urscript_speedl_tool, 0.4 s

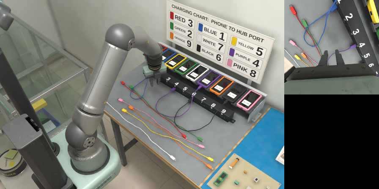R -1 960 1033, -2 100 8, 95 0 30, 24. Base. Camera 1879, -5 71 70, 100 7 0

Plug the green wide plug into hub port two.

speedl(in_tool([0.183, -0.173, 0.071, 0.06, -0.01, -0.56]), a=5)
rq_move(199)
set_base([0.000, 0.000, 0.000])
